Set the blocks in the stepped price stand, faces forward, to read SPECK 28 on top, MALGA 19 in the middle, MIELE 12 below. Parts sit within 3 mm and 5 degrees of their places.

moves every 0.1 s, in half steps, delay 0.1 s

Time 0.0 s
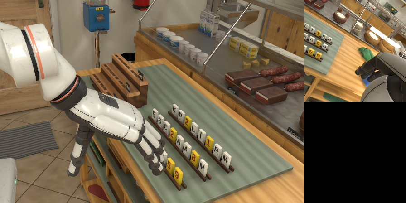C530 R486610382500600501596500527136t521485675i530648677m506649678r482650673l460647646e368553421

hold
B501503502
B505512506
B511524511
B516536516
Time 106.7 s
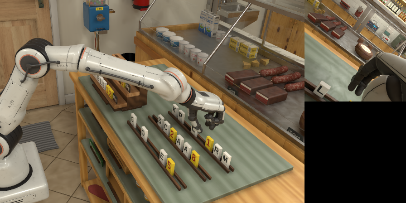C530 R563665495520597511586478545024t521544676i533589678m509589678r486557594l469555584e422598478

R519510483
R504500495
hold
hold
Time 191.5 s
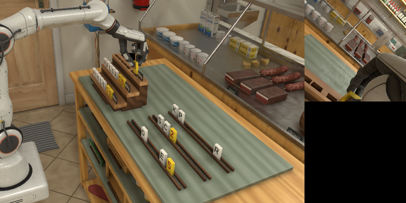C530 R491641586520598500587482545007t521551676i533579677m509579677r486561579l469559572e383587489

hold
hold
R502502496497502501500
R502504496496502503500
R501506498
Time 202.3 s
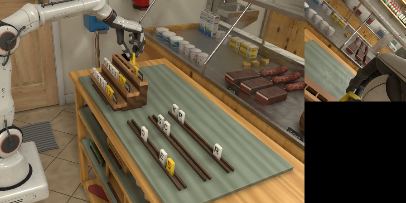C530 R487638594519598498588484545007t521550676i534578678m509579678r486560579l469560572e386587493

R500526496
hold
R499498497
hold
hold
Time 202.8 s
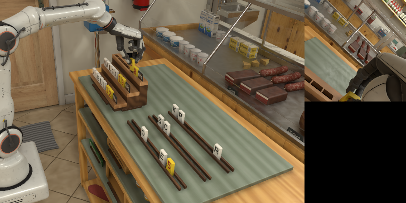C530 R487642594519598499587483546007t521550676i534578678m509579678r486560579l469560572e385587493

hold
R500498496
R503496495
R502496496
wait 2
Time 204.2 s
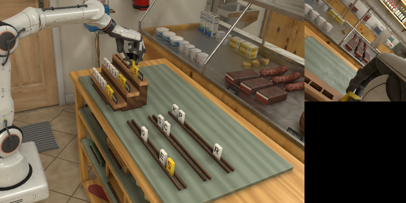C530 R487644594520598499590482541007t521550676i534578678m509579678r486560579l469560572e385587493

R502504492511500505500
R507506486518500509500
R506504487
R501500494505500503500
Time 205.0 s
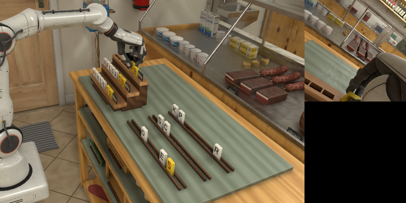C530 R488646593516598508590482539007t521550676i534578678m509579678r486560579l469560572e384587490

R497512496
R499506497t502515495i498493497m500494497
Rt501505499i499497499m500498499
R499500497t500499500i500501500m500501500
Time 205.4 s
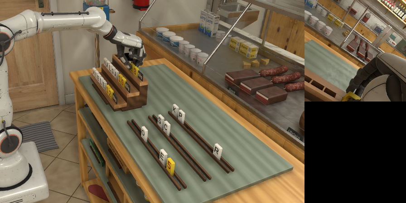C530 R487648593517598510590480539008t521550677i534578678m509580678r486560579l469560572e383587489

Rt500499500i500501500m500501500
Rt500498500i500502500m500502500
Rt500498500i500502500m500502500
R499498497t500495500i500506500m500505500r500499502l500499502
Rt500497500i500506500r500496504
Rt501500500r500498508l501497507
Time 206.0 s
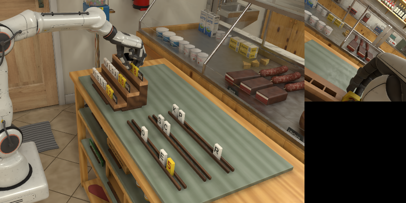C530 R487648593517598510590481539018t521545677i534584678m509585678r486559581l469559573e383587489

Rr500499506l501498504
Rr500500504l501498507
R499496497r500500503l501499506
R497492496t500498500i500502500m500503500r500500503
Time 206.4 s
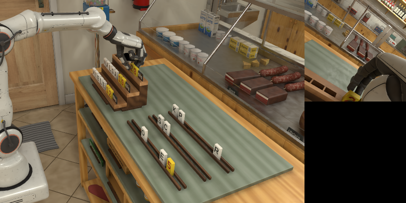C530 R487648592517598510590481539019t521546677i534587678m509586678r486557588l469556580e383587489

R497476496r500500503
R501458494t500498500r500500503l500500501
R515440483499500497500r500500503
R535436468499498497500
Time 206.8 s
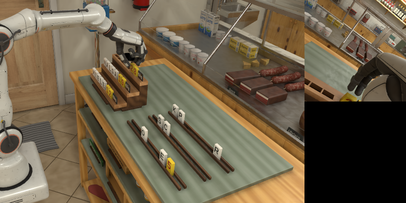C530 R488642592517598510590480539023t521544677i534588678m509589678r486557592l470556584e383587488

R554460451
R569494438501498498500
R576520432501498498500
R575530431501498498500
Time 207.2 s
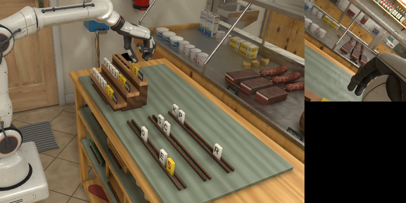C530 R500636581519598510589479540023t521544677i534589678m509589678r486557593l469556584e385587488

R574536433502498496500
R573536435502498496500
R573534435500498496500
R573536435500498496500
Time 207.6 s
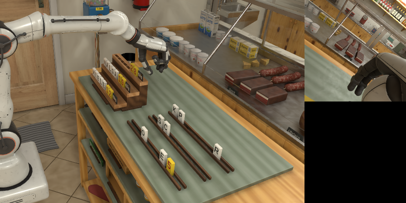C530 R519644565520597511588478543023t521544677i534589678m509589678r486557593l469556584e389587489

R570540436
R567548439501498498500
R556560447
R545568457
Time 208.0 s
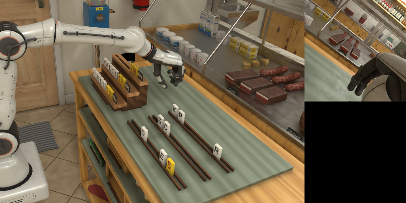C530 R532653554520597511587477544023t521544677i534589678m509589678r486557593l469556584e398589490

R525562474
R510552487
R502528496
R498506499499500497500
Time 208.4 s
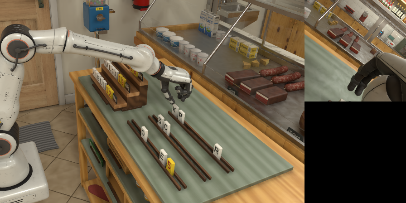C530 R537667549520597511587477544023t521544677i534589678m509589678r486557594l469556584e402590490

R498496499
hold
R498500499
R496508498
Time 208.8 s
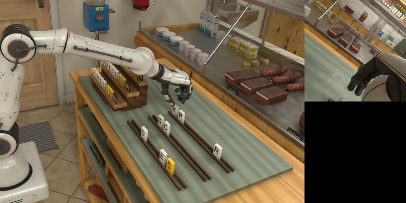C530 R537666549521597511586476544023t521544677i534589678m509589678r486557594l469556584e402590490

R496518500
R496526500
R496528498t500503500i500496500m500497500
R498522499501502498500t500505500i500494500m500495500
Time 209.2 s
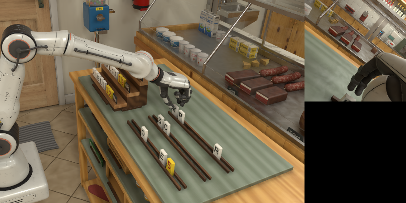C530 R537672549521597511586476544022t521545677i534588678m509589678r486557594l469556584e403590490

R498516499t500505500i500494500m500495500
R498506499t500505500i499493500m500495500
Rt500504500i499493500m500495500
Rt500501500i500496499m500495500
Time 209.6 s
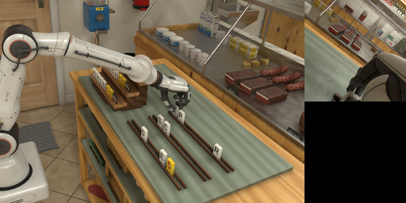C530 R537674549522597511587475543010t521549677i534580679m509581678r486557594l469556584e403591491

Rt500502500i500497499m500499500
Rt501509497i499495498m499498498r500500499l501500499
Rt501517495i498492497m499495497r500500496l501501496
Rt502521493i498489496m499492496
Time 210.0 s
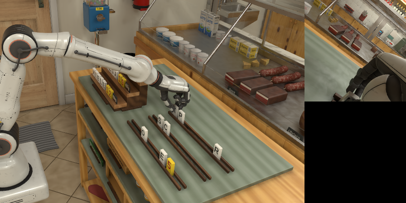C530 R537674549522597511587475543008t521551677i534579678m509581678r486557591l470556582e403591491

R498494499r500500496l501501496
R498478499r500500496l501501497
R498458499i497489496r500500496l501501497
R494432504r499501496l500501497
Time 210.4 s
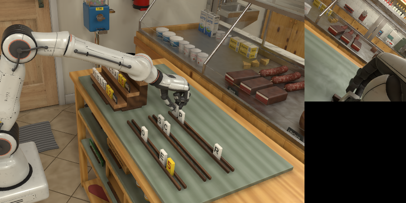C530 R537670549522597511587475543007t521551677i534578678m509580677r486557587l470557578e402590490

R486412511r499501496l500500497
R473404525497500501500r500501496l500501497
R461412537
R449428551496500500500r500501497l500501498
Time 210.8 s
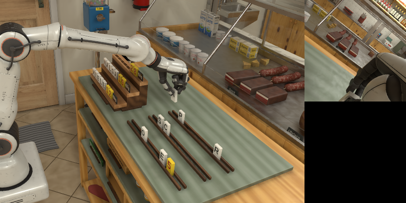C530 R530649555522597510587476543007t521551677i534578678m509580677r486558582l470559574e396589489

R439442559496500500500
R431454567495500502500r499502498l500501499
R427460570495500502500
R428464572495500502500
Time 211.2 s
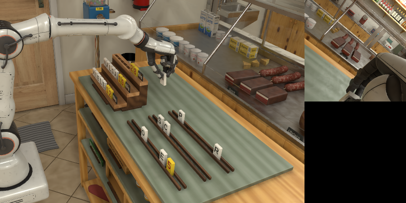C530 R516640570522597506587478544007t521551677i534578678m509580677r486560580l469560573e390588490

R429464570
R429466570496500503500
R429464570495500502500
R428466572495498502500
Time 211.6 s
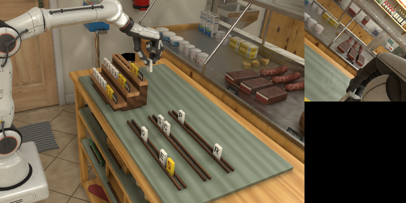C530 R500632586521598502588480544007t521551677i534578678m509580677r486560580l469560573e388587492

R426466571496498503500
R426476571496500503500
R431494567496500503500
R443528555
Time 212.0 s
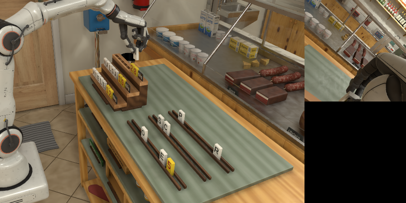C530 R485629601520598499588482544007t521551677i534578678m509580677r486560580l469560573e388588497

R457556539
R478562518
R492546503
R500522496
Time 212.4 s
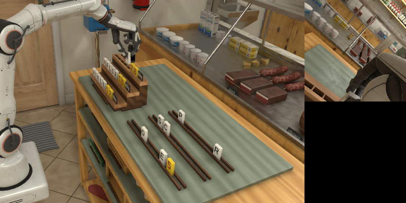C530 R481641605520598499588483545007t521551677i534578678m509580677r486560580l469560573e387588499

hold
R499498497500500500500
hold
hold
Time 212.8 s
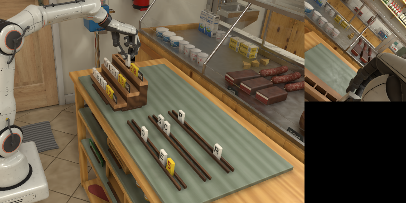C530 R481641605520598499588483545007t521551677i534578678m509580677r486560580l469560573e387588499

R502502496501506498500
R503504495502512496500
R500506496502510496500
R500504496
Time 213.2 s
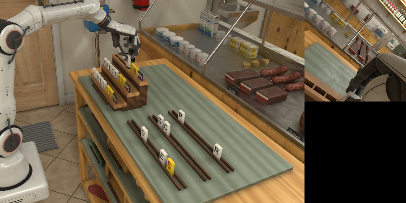C530 R481642605521598499590481539007t521551677i534578678m509580677r486560580l469560573e387589499

R500504496
R499504497
R498504499
R500502500504500502500
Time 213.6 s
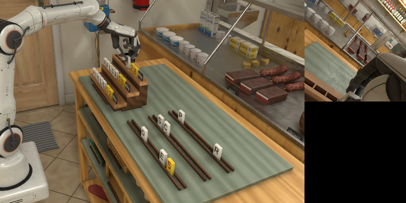C530 R481644605522598499590480539007t521551677i534578678m509580677r486560580l469560573e387589499

R503504493511500505500
R505506485518500509500
R504504486514500507500
hold
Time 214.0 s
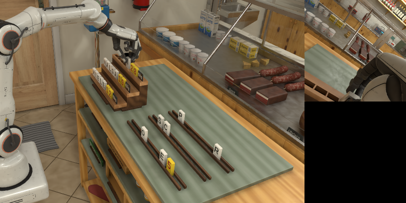C530 R482645604517598508591481537007t521551677i534578678m509580677r486560580l469560573e386588496

hold
hold
R497506496
R497512496501500498500
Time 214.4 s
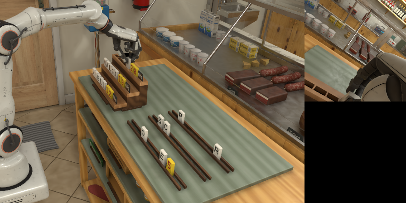C530 R482646604517598508591481537007t521551677i534578678m509580677r486560580l469560573e386588495

R499512497
R499506497t502515495i498492497m500495498r500501500
R499502497t501505498i499497499m500498499
Rt500499500i500501500m500501500r500499500
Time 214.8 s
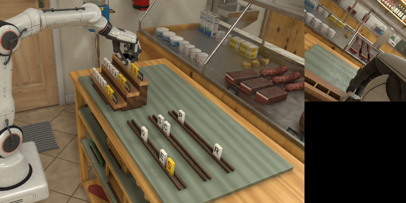C530 R482648604518598509591480537008t521550677i533578678m509580677r486560580l469560573e386588495

R497498496t500499500r500499500
Rt500499500i500502500m500502500
Rt500498500i500502500m500502500
Rt500496500i500506500m500505500r500500502l500499502
